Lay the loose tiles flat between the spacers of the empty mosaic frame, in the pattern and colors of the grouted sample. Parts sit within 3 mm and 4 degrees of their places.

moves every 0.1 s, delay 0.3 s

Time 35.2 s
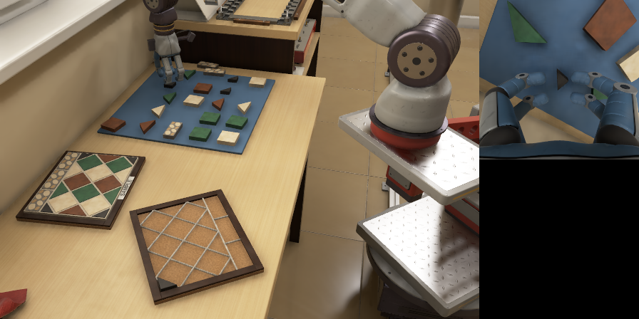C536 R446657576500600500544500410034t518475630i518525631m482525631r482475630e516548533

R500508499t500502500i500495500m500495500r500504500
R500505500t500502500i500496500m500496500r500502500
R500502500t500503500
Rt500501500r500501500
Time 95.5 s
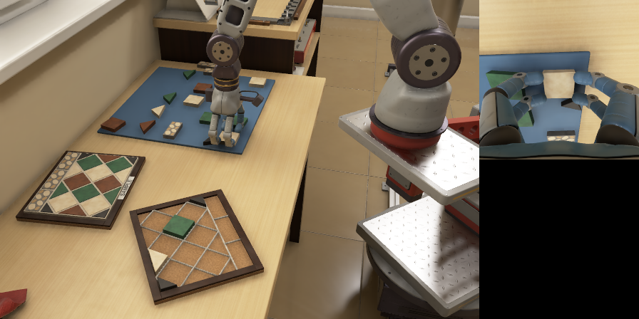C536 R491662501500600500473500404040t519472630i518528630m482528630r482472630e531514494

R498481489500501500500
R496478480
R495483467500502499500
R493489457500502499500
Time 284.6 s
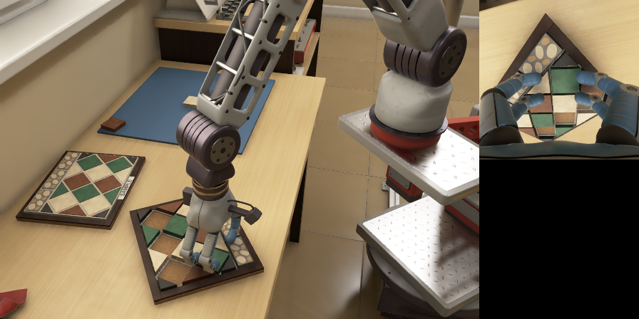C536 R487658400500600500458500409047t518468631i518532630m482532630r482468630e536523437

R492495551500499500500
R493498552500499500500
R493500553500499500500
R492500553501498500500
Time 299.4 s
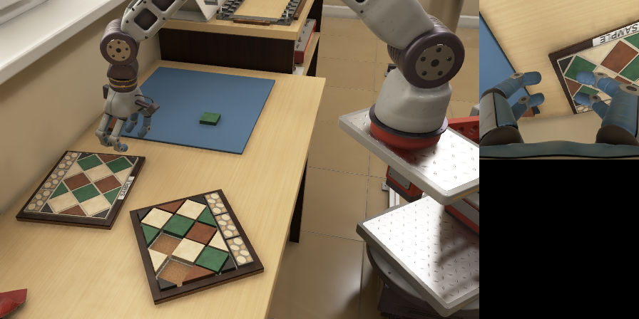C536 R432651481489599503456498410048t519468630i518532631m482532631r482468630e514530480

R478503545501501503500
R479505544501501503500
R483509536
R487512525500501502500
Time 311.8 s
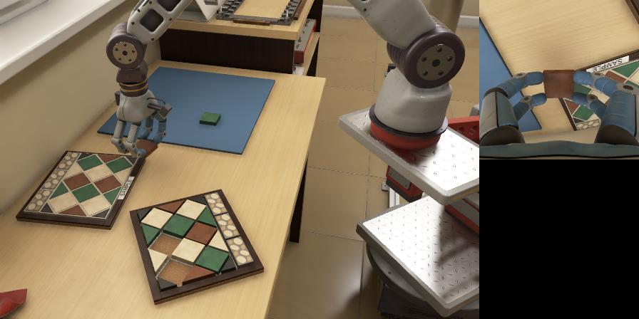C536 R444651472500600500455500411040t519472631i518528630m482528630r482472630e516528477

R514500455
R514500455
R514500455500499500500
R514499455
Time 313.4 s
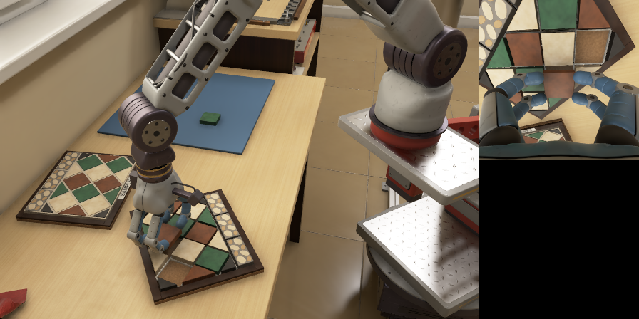C536 R463657408500600500458500409040t519472631i518528630m482528630r482472630e524531442

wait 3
R500503499
R499506499500499500500
R499508499
R500507500
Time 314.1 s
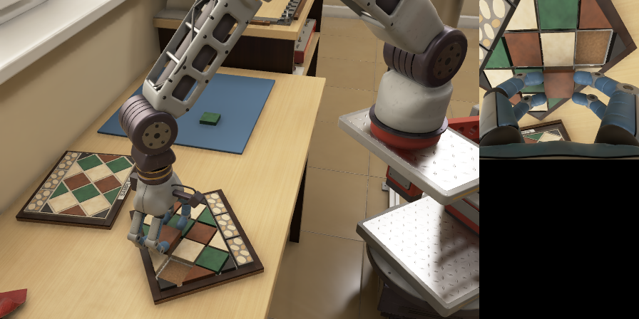C536 R463657408500600500459500409040t519472631i518528630m482528630r482472630e524531442

R501506500
R500505500
hold
hold
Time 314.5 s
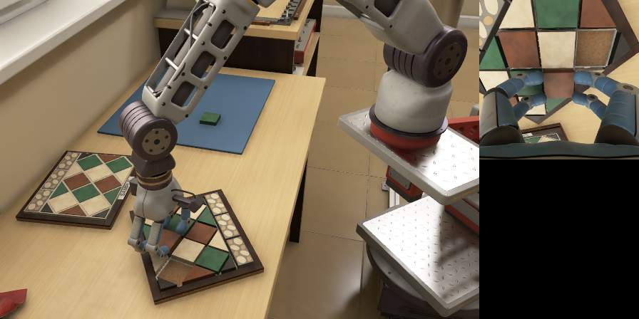C536 R463660408500600500460500408040t519472631i518528630m482528630r482472630e523533441

hold
Ri500496499m500496499r500504499
Rt500501500i500499500m500498500r500501500
R500501500t500499500i500501500m500501500r500499500
hold
Rt500498500i500502500m500502500r500498500
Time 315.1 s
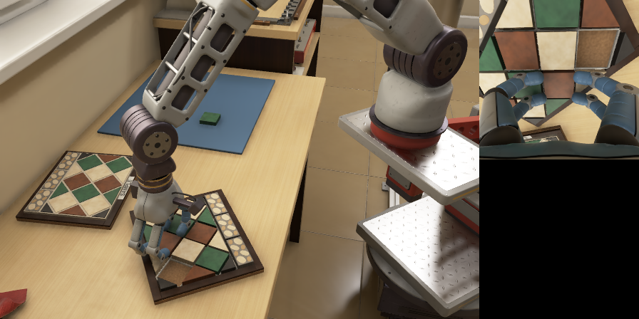C536 R463661408500600500460500409040t519472631i518528630m482528630r482472630e523533441

Rt500498500
Rt500496500i500504500m500504500r500497500
Rt500496500m500504500
Ri500504500m500504500
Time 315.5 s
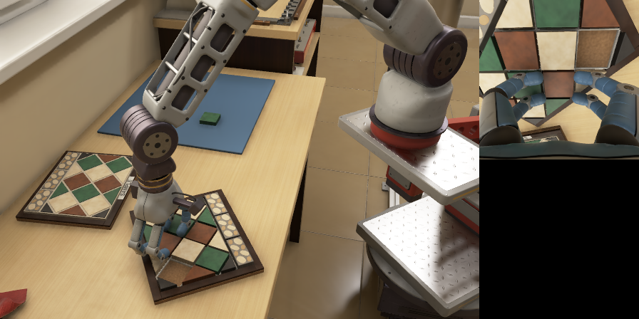C536 R463661408500600500460500409042t519471631i518529630m482528630r482471630e523533441

Ri500503501r500498501
R500500501i500503501m500503501
R501499502t500501500
R502498504
R503501505i500500501m500499500
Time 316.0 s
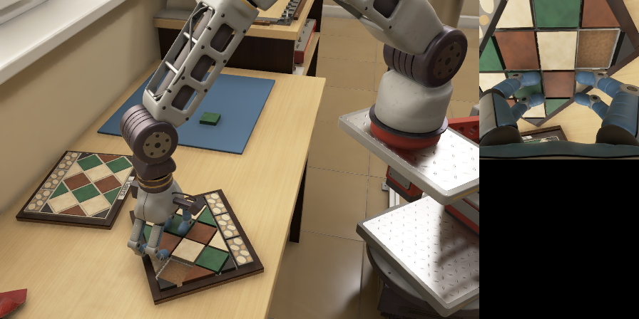C536 R463661408500600500460500409049t519467630i518532630m482531630r482469630e523533441

R502504505i500499500
R501503503i500498500r500500499
R501499502
R501494502
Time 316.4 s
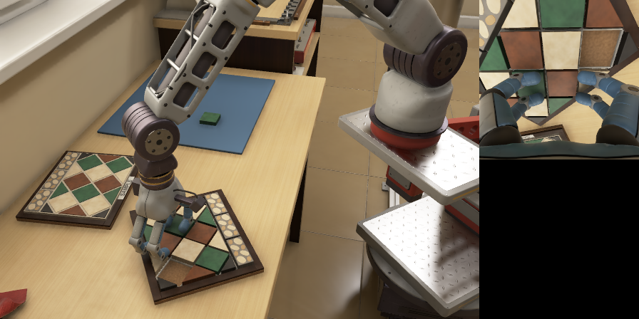C536 R464661409500600500460500409050t519468630i518534631m482533631r482468631e523532442

R501488504i500497499
R501481511500499500500i500499499
R502478520
R504483534500498500500i500501500
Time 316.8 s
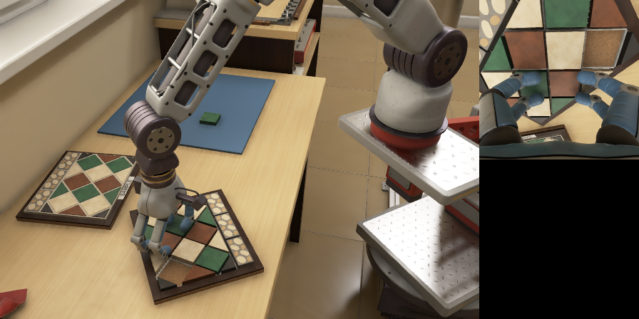C536 R464660410500600500460500409049t519468630i518533631m482532630r482468630e524531442

R506490545
R506495551500498500500
R507498553
R507500554500498500500
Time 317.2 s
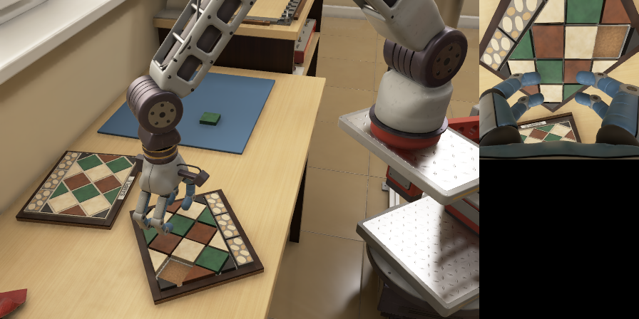C536 R465652419500600500461500408048t519468630i518532630m482532630r482468630e527524449

R507500554
R506500554501498499500
R506500554
R506500554501498500500
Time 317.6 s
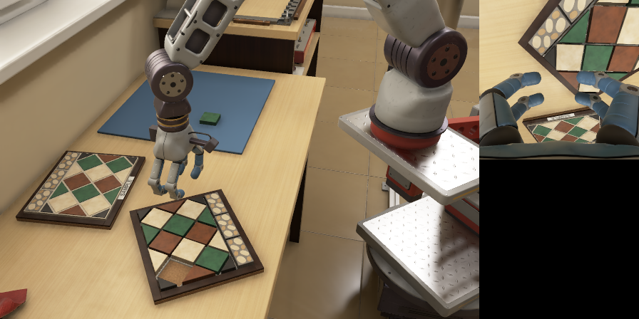C536 R468651442500600499464499407048t519468630i518532630m482532630r482468630e529518461

R507500554
R507500553500498500500
R507499553
R506500554501498500500
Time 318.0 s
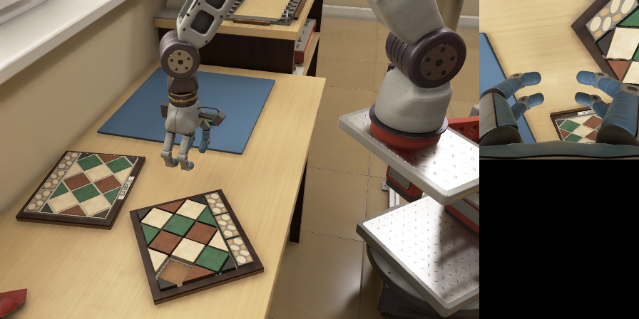C536 R471651465500600500466500406048t519468630i518532630m482532630r482468630e530515473

R506500554
R507500553500499500500
R507500553500498500500
R506503552
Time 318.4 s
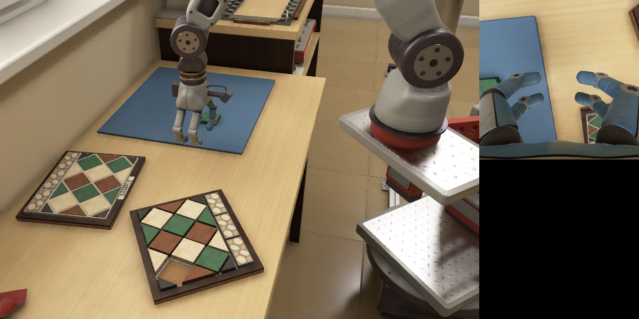C536 R474651489500600500469500405048t519468630i518532630m482532630r482468630e531513486

R505506549501498500500
R505510539
R504512528501498500500
R502512516
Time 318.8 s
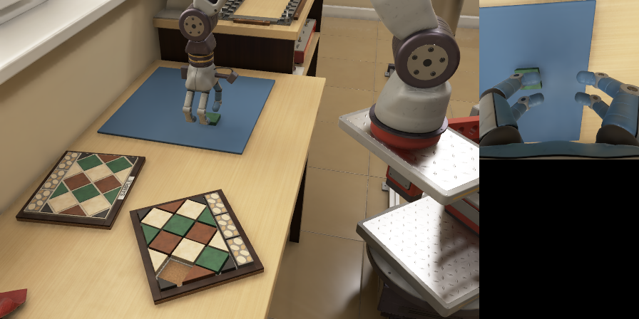C536 R477651512500600499471499404048t519468630i518532630m482532630r482468630e532513499

R500509506500498500500
R500505501500499500500
hold
R500500500
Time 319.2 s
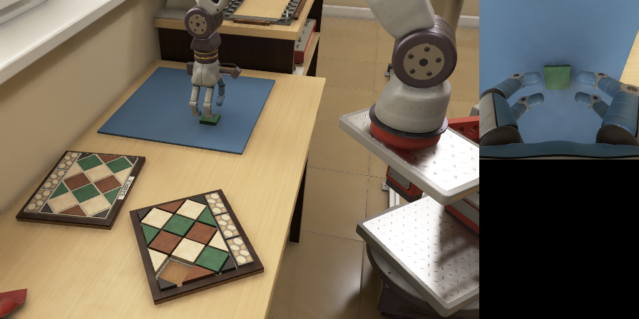C536 R479656525500600500474500403048t519468630i518532630m482532630r482468630e531516506

hold
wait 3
R500504500
R500509500
R500511500
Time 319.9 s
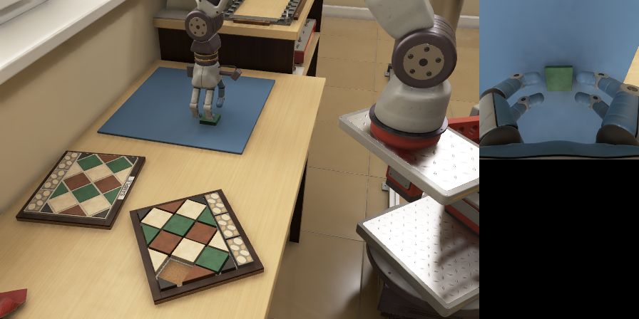C536 R479657525500600500475500403048t519468630i518532630m482532630r482468630e530517507

R500509500
R500507500
R500505500
hold
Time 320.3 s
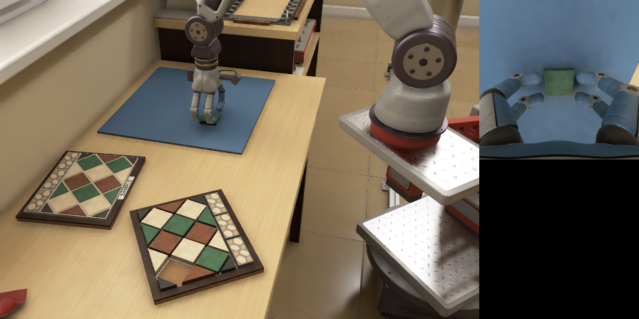C536 R479661525500600500475500403048t519468630i518532630m482532630r482468630e528519507

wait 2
Rt500503500i500496500m500496500r500504500
Rt500505500i500495500m500495500r500505500
Rm500495500
Rt500502500i500495500m500498500r500505500
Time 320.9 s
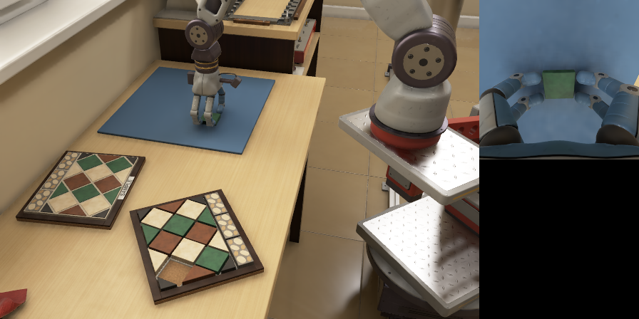C536 R478662525500600500475500403048t519468630i518532630m482532630r482468630e527520508

Rt500502499i500497499m500497499r500502499
R500501500t500504498i500495498m500494498r500505498
Rt500504499
Rr500504499
Rm500496499
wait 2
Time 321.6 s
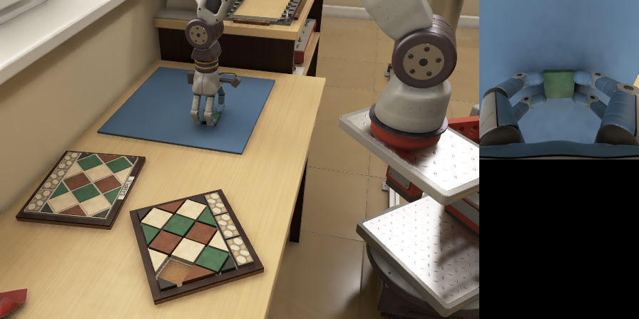C536 R478662525500600500475500403040t519472630i518528630m482528630r482472630e527520508

R500499500
R500496500
R500493500
R500490499t500504498i500495498m500495498r500505498
R500487496
R500484492500501500500
R499483485
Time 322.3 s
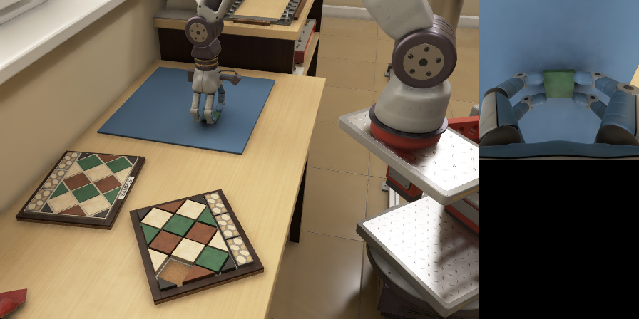C536 R479660525500600500475500403040t519472631i518528630m482528630r482472630e528519507

R498485478500501500500
R498489470500501500500
R498493465500502500500
R498497461
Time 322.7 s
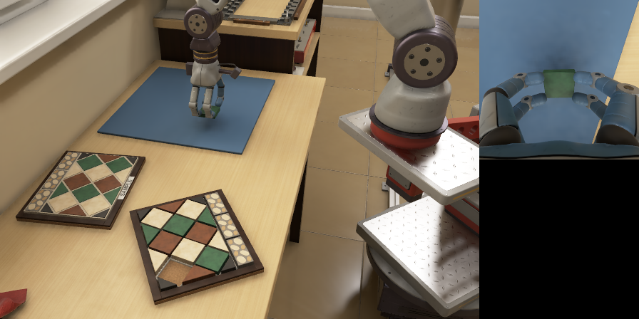C536 R478653520500600500474500404040t519472630i518528630m482528630r482473630e531515504

R497499458500501500500
R497500457500501500500
R498500456
R498500456499501500500
